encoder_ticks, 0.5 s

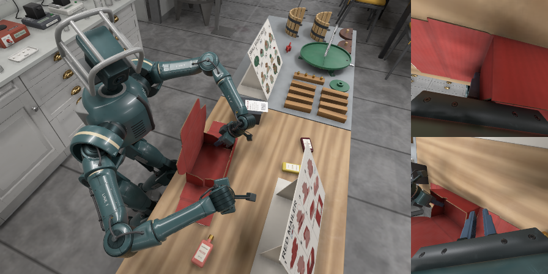R joints 76 55 -64 91 -72 83 14, 503 -214 885, 4 55 -83, 37 -78 -50, 16. L joints 105 11 -126 73 -40 90 38, 423 82 803, -55 5 -83, -12 -99 2, 3. Torso joints 248. Base. Camera 509 -668 1706, -12 65 -75, 98 19 0
2909,2670,1325,3082,1229,2994,2210,16,3247,2176,616,2875,1590,3074,2486,3,248,0,0,2048

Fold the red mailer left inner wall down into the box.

2783,2740,1352,2988,1360,2923,2285,0,3220,2237,648,2885,1609,3054,2415,0,248,0,0,2048
